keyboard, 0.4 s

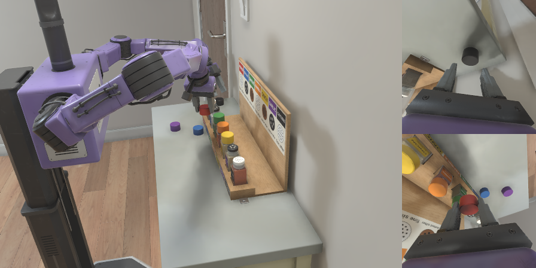R -22 504 1126, 9 94 34, -96 -1 27, 40. L 37 600 1504, 39 86 -34, 66 0 75, 54. Base. Camera 660, -3 47 88, 100 7 0

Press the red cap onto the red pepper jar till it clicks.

R> d12 r8 w91 e3 x40
